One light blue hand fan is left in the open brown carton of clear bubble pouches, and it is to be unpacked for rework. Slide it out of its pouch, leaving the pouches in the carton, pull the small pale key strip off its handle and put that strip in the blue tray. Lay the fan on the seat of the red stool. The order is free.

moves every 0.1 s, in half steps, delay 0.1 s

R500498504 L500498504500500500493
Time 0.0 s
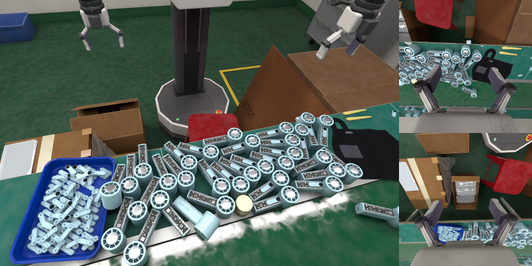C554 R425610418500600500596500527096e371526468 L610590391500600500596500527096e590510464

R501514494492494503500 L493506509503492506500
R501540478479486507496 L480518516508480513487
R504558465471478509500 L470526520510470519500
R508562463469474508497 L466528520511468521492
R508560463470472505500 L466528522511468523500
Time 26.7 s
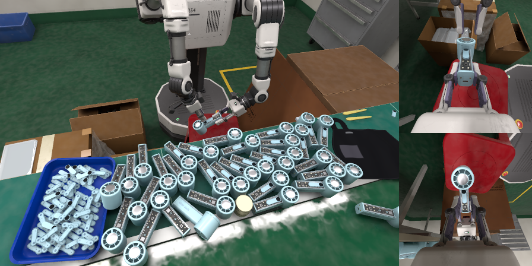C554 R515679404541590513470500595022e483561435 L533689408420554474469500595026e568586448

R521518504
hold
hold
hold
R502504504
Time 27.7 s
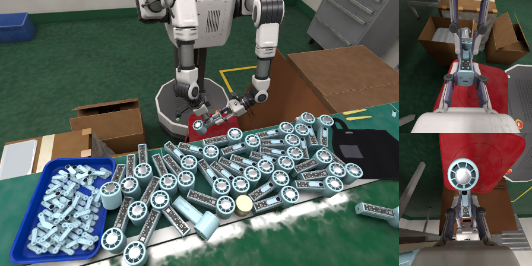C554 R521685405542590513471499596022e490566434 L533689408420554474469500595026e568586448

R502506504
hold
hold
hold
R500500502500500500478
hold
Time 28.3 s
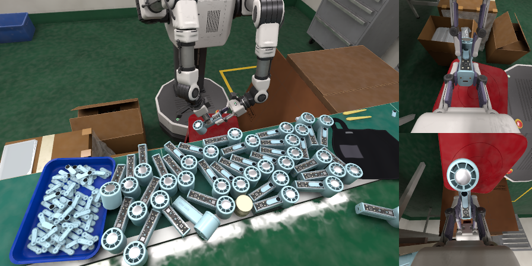C554 R521686405543590513471500596022e491567434 L533689408420555474469500595026e568586448

hold
hold
R498496502
R496490502
R492484501
R490480501
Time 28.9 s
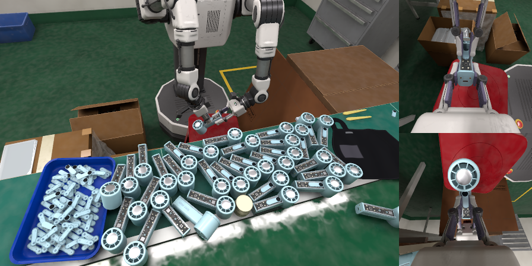C554 R521686405543590513471500596013e490567434 L533689408420554475470500595026e568586448

R490476499
R486468498
R483462496
R481460496
R486468498
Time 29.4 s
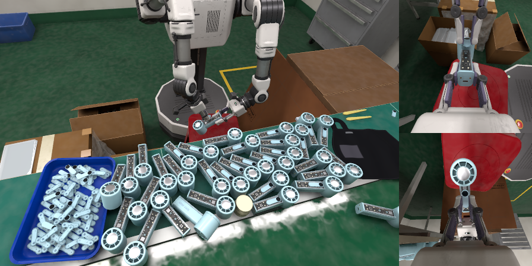C554 R518679404543589513471500596013e486562436 L533689408420554474469500595026e568586448

hold
hold
hold
hold
hold
R459478495
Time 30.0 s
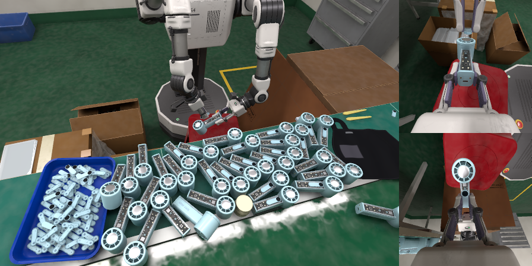C554 R516675403542590513471499596013e484559437 L533689408420554474469500595026e568586448

R420458487 L503500506
R395444482498498502500 L512512519497498506500
R395448480497496506500 L522526536494498515500
R400450471493490511500 L533536544494498519500
R401450465488486516500 L536540548494498521500
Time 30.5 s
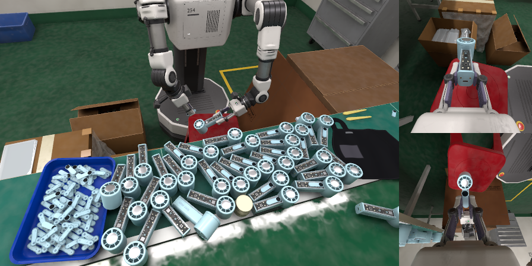C554 R498666400542590513470501595013e463552436 L535692411418550472469501595026e572589447

R406454457482482520500 L536538548494498519500
R410456450479478525500 L534538548492498519500
R415458447477476527500 L534538546492498519500
R419460447477476527500 L534538546494498519500
R419460447477476527500 L536538548494498519500
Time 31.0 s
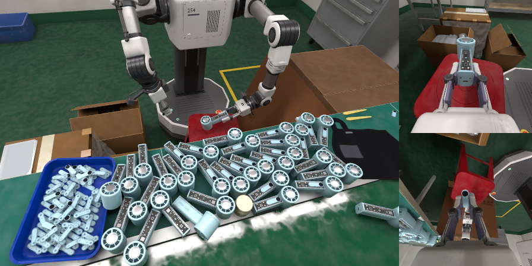C554 R476655388527596505455508589013e443547439 L544702423411534468467501594026e590605447

R420462449477476527500 L536536548494498519500
R417460447475476527500 L536538546492498521500
R419460447475476527500 L534538546492498519500
R419460447477476527500 L534538546494498519500
R421460447477476527500 L531536543494498519500
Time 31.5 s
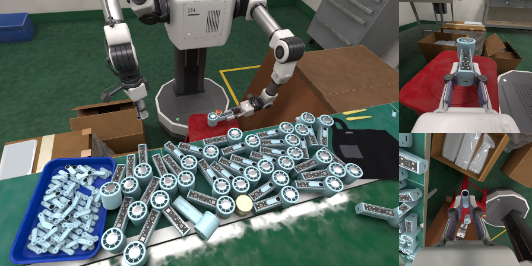C554 R456646375508599489435514575013e433545443 L552712434408517465465501594026e603624451

R421462441477476527500 L519538526496498515500
R424464434475476527500 L507534509
R427468424475476527500 L498522500
R429474414477476525500
R438480405477478525500
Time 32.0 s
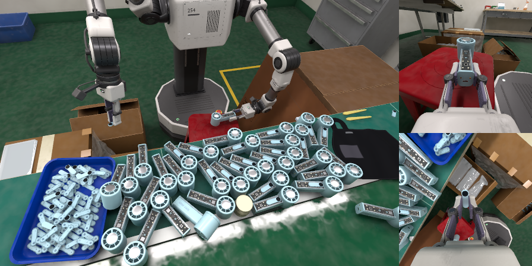C554 R437638359492595470419511557013e425547443 L556720440407507464464500593026e607638455

R446488398478478523500
R455494392478480523500
R459498388480480520500
R465504391480482518500 L500498500498500502500
R468510399484486516500
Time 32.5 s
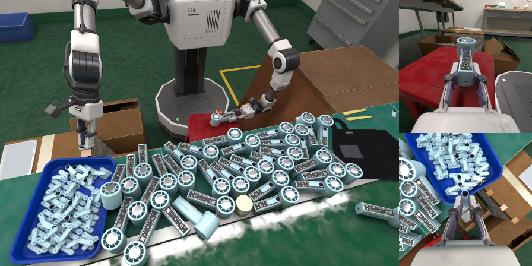C554 R424635333483586453408504540013e427558432 L556721440407508464464500593026e607638455

R474524414487490510500
R482534436
R490526463
hold
hold
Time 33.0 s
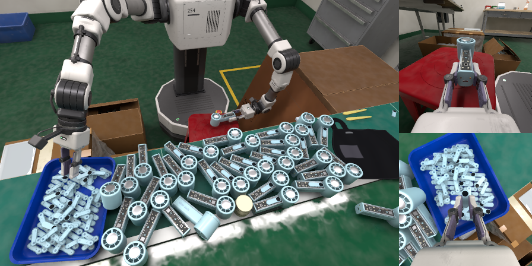C554 R418642314481581445406500533013e432576420 L556721439407507464464500593026e607638455

hold
hold
hold
hold
L502498500
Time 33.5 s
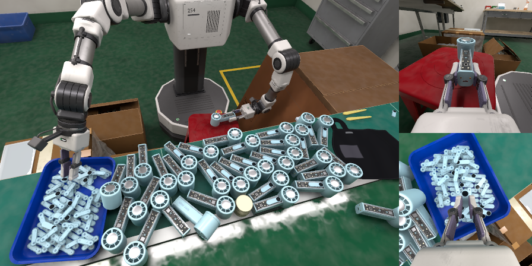C554 R418642313481581444406500533013e432577420 L556721440407507464464500593026e607638455

hold
hold
hold
R500510504 L500512500
R500522504 L500524500
R498532504 L500532498
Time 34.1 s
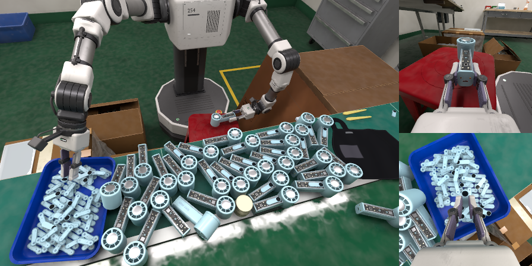C554 R418642313481581444406500533013e432577420 L556721439407507464464500593026e607639455

R498530504 L500530498
R498522504 L500524500
R500514504 L500516502
L500508500
R502502504
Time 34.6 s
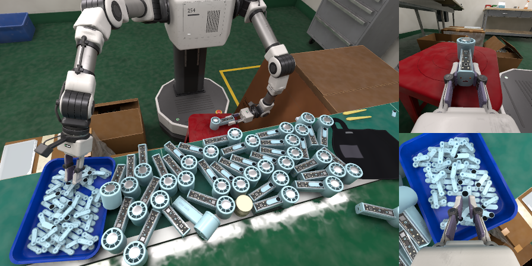C554 R417649313481581444406500533013e432580419 L556728439407507464464500593026e605646457

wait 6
R502496504
hold
hold
R500496504
hold
R500496504500500502515 L500498502500500500520
hold
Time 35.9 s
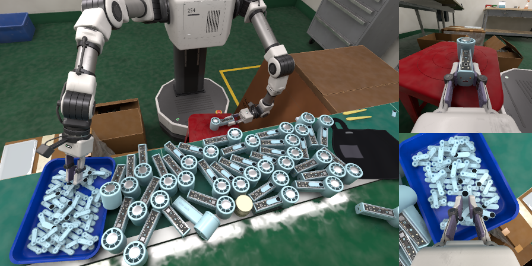C554 R418650314481581444406500533013e432580419 L556729439407506464464500593026e605647457

hold
hold
R503486506 L515498506
R503466512 L538494516
R506446519 L557488526
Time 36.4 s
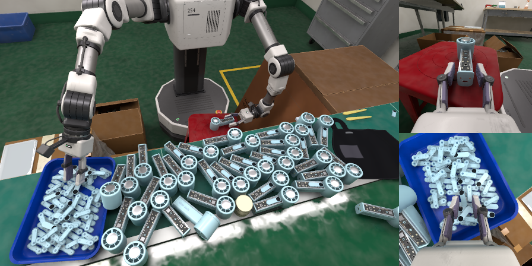C554 R418649314480581445406500533028e432579419 L557729439407507464464500593046e605646457

R507436525 L566480535500500500500
R506436534 L563470543
R503436544 L560456551
R501446540 L544458547
R499468526 L523472527
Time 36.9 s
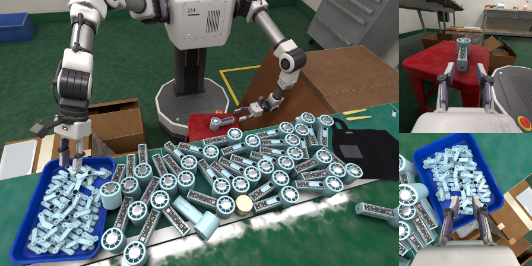C554 R419634321480581444406500533028e428564428 L573722449407507463463500593046e623638465

R499492508
hold
hold
hold
hold
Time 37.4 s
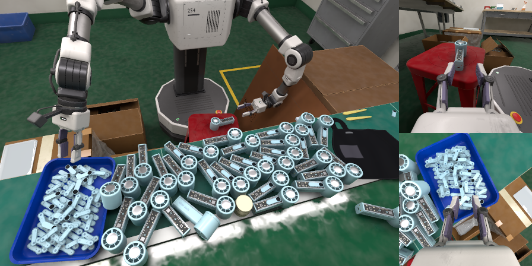C554 R419632323480581445406499533028e428563429 L575720451407507464463500593046e624638465

hold
hold
hold
hold
hold
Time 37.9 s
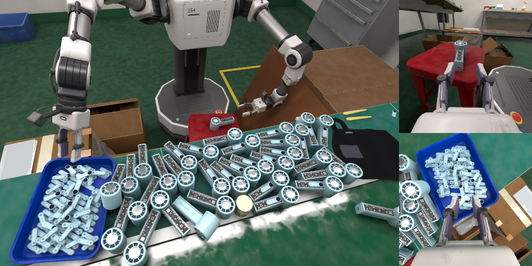C554 R419632323480581445406499533028e428563429 L575720451407507464464500593046e624638465

hold
hold
hold
hold
hold
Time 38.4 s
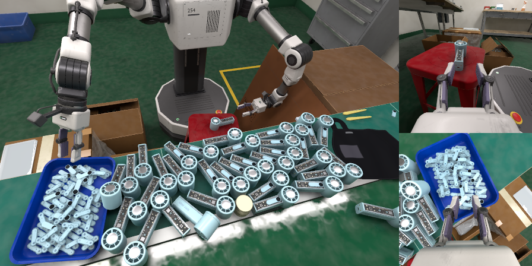C554 R419632323480581445406499533028e428563429 L575720451407507464464500593046e624638465

done
